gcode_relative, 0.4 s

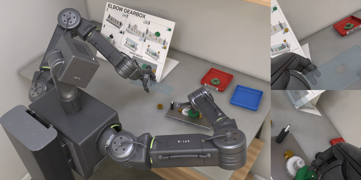R 498 -185 899, 3 1 -100, 82 57 3, 8, tips 13 28 105, 20 50 106, 5 47 106, -8 36 47, -18 35 43. L 460 20 953, 6 -22 -97, -97 -26 0, 36, tips 13 -11 104, 20 -64 105, 6 -56 105, -9 -36 47, -18 -35 43. Base. Camera -303 -671 1909, 51 52 -69, 66 -75 -8

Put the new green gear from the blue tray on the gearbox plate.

T1 G91 G1 X-0.3 Y-0.3 Z1.3 A0.4 B-0.3 C0.5 S11.4
T1 M100 (thumb) -0.2 -9.8 2.4
T1 M100 (index) 1.6 7.8 1.9
T1 M100 (middle) 0.2 6.1 1.3
T2 G91 G1 X0.0 Y0.0 Z0.0 A0.0 B0.0 C0.0 S21.1
